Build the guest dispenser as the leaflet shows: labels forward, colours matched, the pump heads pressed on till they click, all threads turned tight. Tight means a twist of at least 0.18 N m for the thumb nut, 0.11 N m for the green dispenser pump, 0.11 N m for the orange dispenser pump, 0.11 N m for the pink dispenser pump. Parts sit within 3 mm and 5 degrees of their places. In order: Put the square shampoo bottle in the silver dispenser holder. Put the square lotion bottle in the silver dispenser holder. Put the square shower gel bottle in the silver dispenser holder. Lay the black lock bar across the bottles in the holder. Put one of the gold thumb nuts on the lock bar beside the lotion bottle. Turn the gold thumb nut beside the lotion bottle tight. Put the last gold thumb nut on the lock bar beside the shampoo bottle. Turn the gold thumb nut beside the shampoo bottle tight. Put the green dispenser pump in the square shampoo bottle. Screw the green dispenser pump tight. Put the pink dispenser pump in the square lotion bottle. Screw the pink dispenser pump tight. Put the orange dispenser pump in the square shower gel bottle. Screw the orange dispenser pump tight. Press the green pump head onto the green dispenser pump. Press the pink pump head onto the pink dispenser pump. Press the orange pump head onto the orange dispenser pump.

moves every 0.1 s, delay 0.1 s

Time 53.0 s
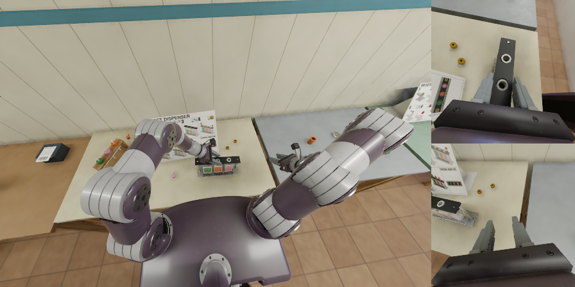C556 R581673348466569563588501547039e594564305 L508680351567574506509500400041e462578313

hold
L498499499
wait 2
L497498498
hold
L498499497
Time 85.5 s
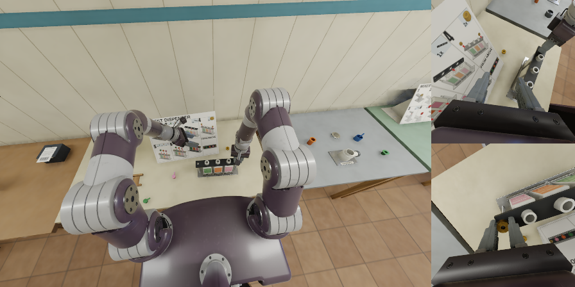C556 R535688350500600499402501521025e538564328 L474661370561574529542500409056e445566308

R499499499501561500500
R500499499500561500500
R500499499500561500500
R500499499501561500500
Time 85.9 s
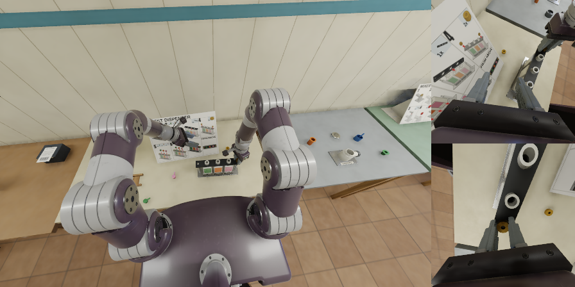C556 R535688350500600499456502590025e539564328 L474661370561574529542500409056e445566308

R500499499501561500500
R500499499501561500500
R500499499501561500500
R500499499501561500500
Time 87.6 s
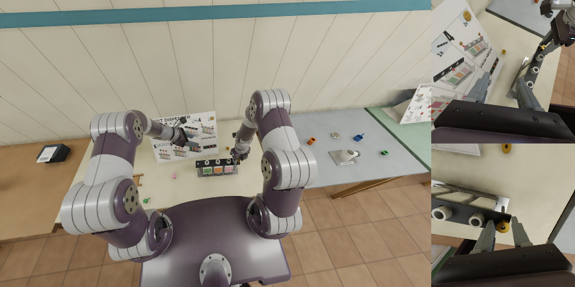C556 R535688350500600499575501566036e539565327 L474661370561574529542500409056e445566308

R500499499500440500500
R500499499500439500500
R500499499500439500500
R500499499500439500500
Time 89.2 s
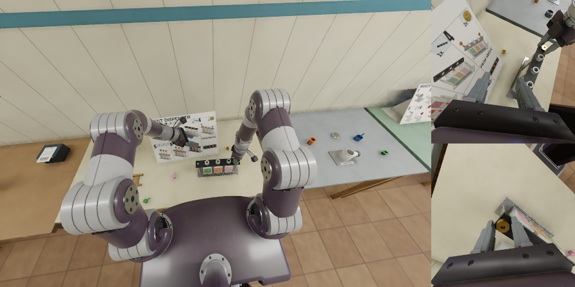C556 R535688350500600499460499409036e539564328 L474661370561574529542500409056e446566308

R500499499500439500500
R500499499500439500500
R500500499500439500500
R500500499500440500500
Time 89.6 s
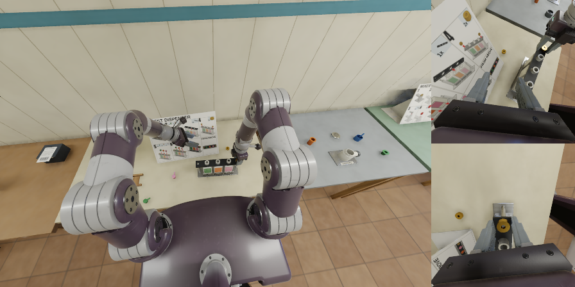C556 R535688350500600499546499411036e539565328 L474661370561574529542500409056e446566308

R500499499500439500500
R501499499500439500500
R500499499501444500500
R500499499501464500500
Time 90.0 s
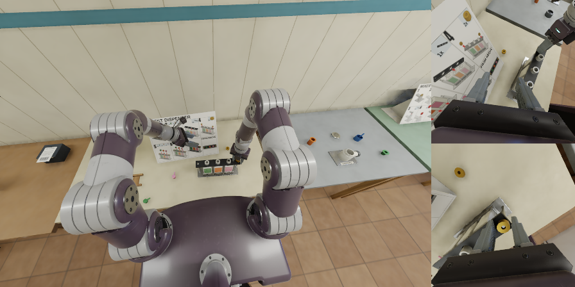C556 R535688350500600498595499470036e539565328 L474661370561574529542500409056e446566308

hold
R500499499500498500500
hold
hold
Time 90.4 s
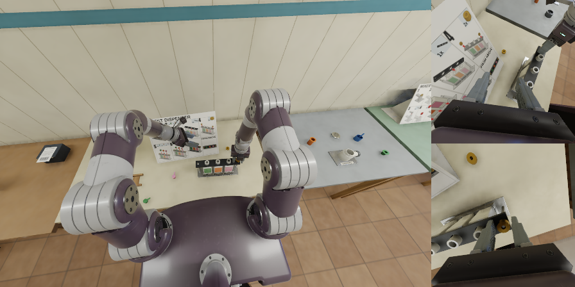C556 R535688350500600499600500491036e539564328 L474661370561574529542500409056e446566308

R500499499500501500464
hold
R500499499500500500500
R500499499
R500499499500504500500
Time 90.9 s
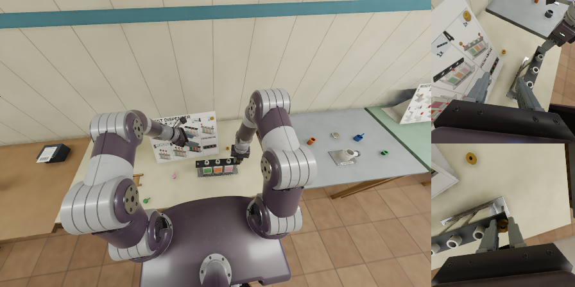C556 R535688350500600499600499490023e538564328 L474661370561574529542500409056e445566308

R500499499500525500500
R500499499500547500500
R500499499500558500500
R500499499500561500500
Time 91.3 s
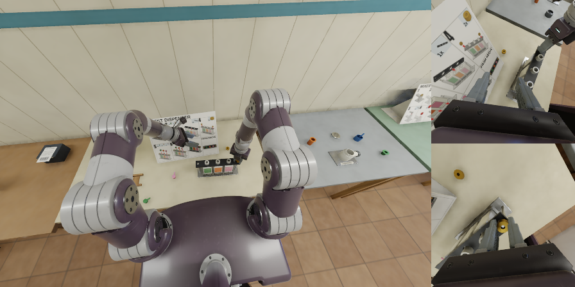C556 R535688350500600499585499447023e539564328 L474661370561574529542500409056e446566308

R500499499500561500500
R500499499501561500500
R500499499501561500500
R500499499500560500500
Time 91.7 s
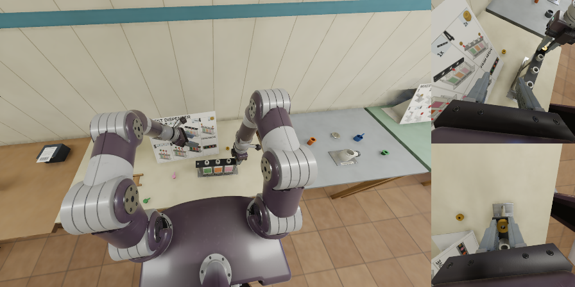C556 R535688350500600499511499401023e539565327 L474661370561574529542500409056e446566308

R500499499500560500500
R500499498500561500500
R500500498500561500500
R500500498500561500500
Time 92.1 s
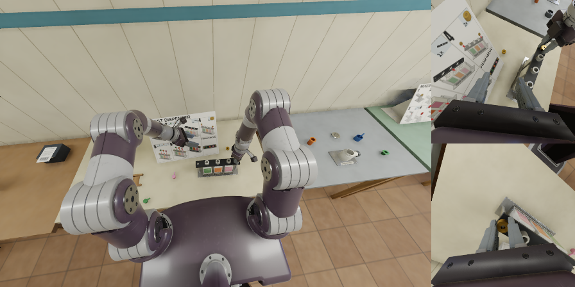C556 R535688350500600499422499437023e539565327 L474661370561574529542500409056e445566308

R500500498500561500500
R500500498500561500500
R500500498500561500500
R500500498500561500500
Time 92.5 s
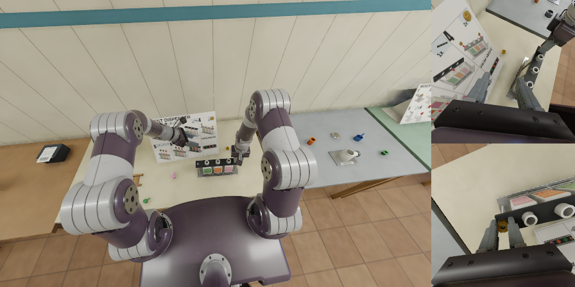C556 R535688350500600499402500522023e539565327 L474661370561574529542500409056e445566308

R500500498500561500500
R500500498500561500500
R500500498500561500500
R499500498500561500500
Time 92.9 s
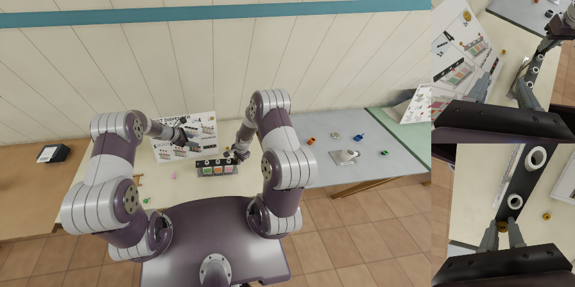C556 R535688350500600499456501590023e539565327 L474661370561574529542500409056e445566308

R499500498500561500500
R500500499500559500500
R501499499500545500500
R501499498500527500500
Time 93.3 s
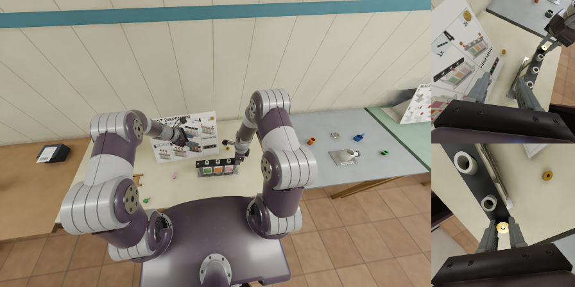C556 R535688350500600499533501594025e539565327 L474661370561574529542500409056e446566308

R500499498500512500500
hold
hold
R500499499500522500500
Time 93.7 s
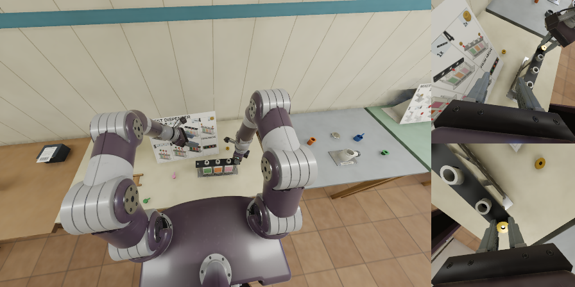C556 R535688350500600499543501590023e539565327 L474661370561574529542500409056e445566308

R500499499500539500500
R500499499500531500500
R500499499500513500500
hold
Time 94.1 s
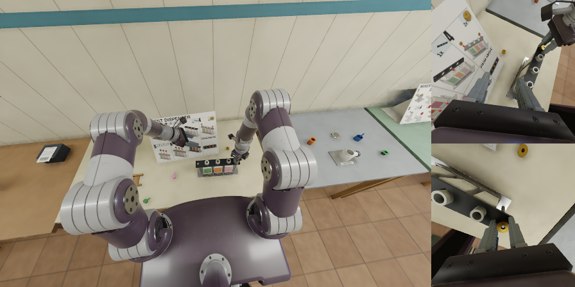C556 R535688350500600499573501568025e539565328 L474661370561574529542500409056e445566308

hold
R500499499500501500513 L487499498500496500500
R500497499 L473499497500493500500
R499486499 L459499496500490500500
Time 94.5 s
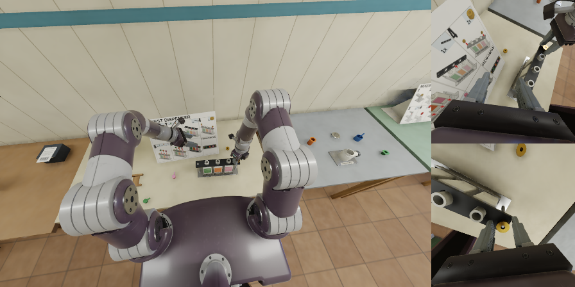C556 R535688350500600498574501568038e539565327 L469661369559574532547500412056e443566307

R499475499501498499503 L449500496500487500500
R498474503500487499500 L444500496500485500500
R498479507500475500503 L444500495500485500500
R497488511500466500500 L444500496500485500500
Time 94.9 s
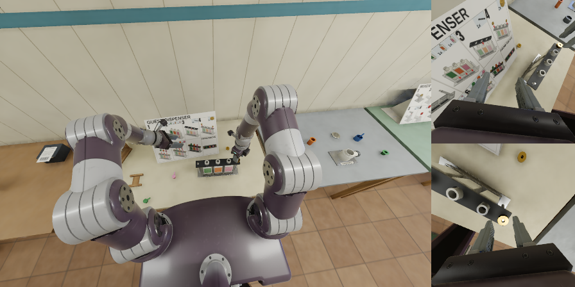C556 R535678352500600499560500580044e539558323 L446661368552573543564500423056e433565303

R497496513500462500504 L444500497500486501500
R497499514499461500500 L445500497500486501500
R497499514500461500500 L449500496500487501500
R496499513500461500500 L461499496500489501500
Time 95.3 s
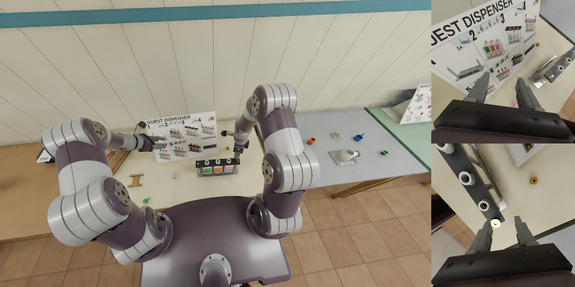C556 R533677358500600499507501600048e539559324 L424661366543573553578500437056e424566299

R497500512500461500504 L473499497500492501500
R497499513500461500500 L486499498
R497499513500461500500
R497499513500460500500
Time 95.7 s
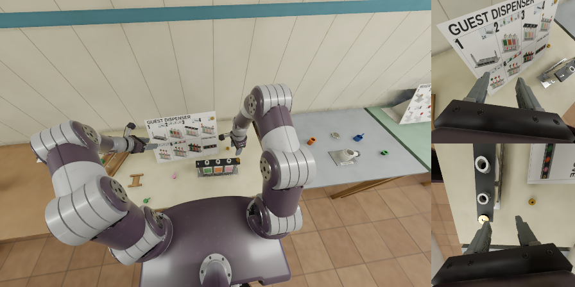C556 R532677364501600499451501587052e538561327 L416661366539574555582500443056e421566298

R497500513500461500500
R497499513500461501500
R497499512500461501500 L500499499
R497500513501461500500
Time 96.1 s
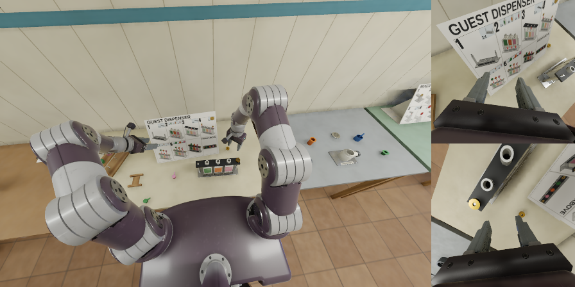C556 R530677370500600498411501546052e537564330 L416661366539574555582500443056e421566298

R497501513500461500500
R497503513500461500500
R497507513500461500500
R497512513501460500500
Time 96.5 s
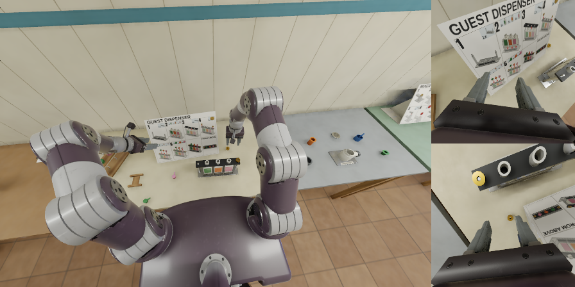C556 R528679376501600498401500490052e536568333 L416661366539574555582500443056e421566298

R497515513501460500500
R497519513500461500500
R497523513500461500500
R497528513501461500500
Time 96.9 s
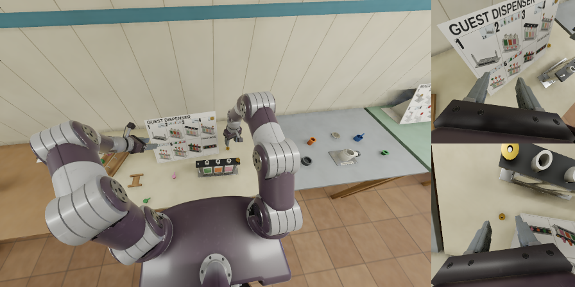C556 R527686381501600498419499442052e535574337 L416661366539574555582500443056e421566298

R497530513501461501500
R497532513500461500500
R497532513501462500500
R498526511501469500500
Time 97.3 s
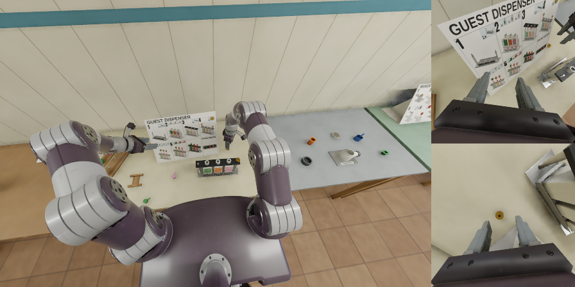C556 R525700387501600498464498407052e534587343 L416661366539574555582500443056e421566298

R499519508501477500500
R499510504501487501500
R500503500
R501499499501500500500
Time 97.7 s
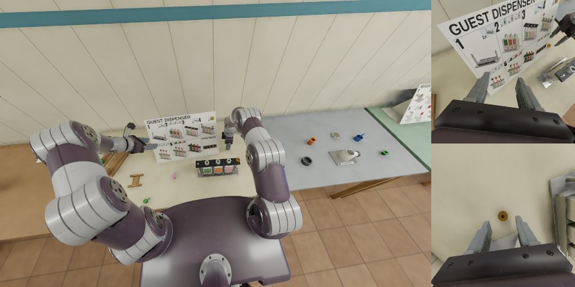C556 R525707390500600498492498400052e533597345 L416661366539574555582500443056e421566298

hold
hold
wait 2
L502499499
R502499499
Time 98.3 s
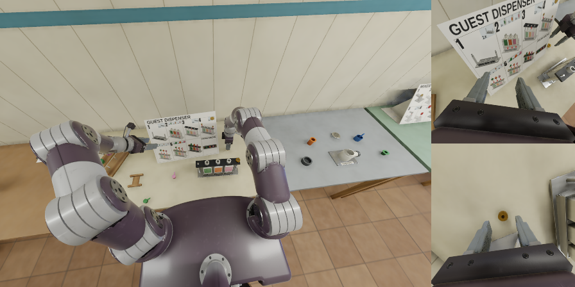C556 R525707390500600499492499400052e533596345 L416661366539574555582500443056e421566298

hold
hold
hold
R500509499
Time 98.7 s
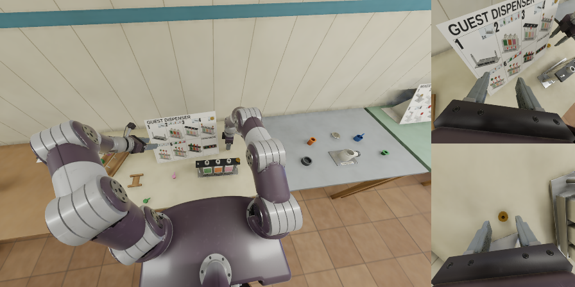C556 R525707390500600499492499400052e533596345 L416661366539574555582500442056e422566298

R500518499
R500522499
R501520499
R501516499
